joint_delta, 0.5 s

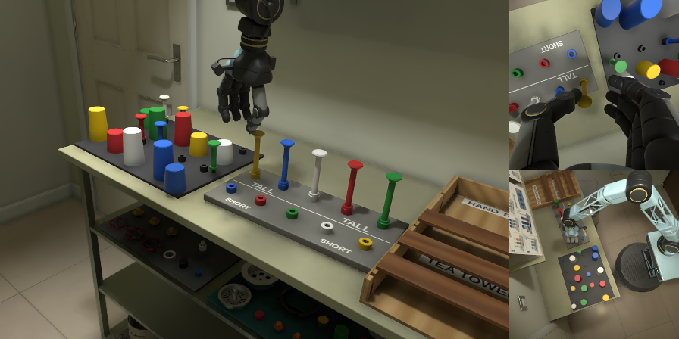R joints 38 39 21 99 -7 46 -95, 702 -234 186, 3 14 -99, 21 97 14, 42, tips 0 -34 176, 30 32 178, 0 32 178, -30 32 178. Torso joints 609. Camera -3 -940 540, 66 61 -44, 70 -71 6

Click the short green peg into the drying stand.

R437499486582489411574500t500500500i500500500r500500500
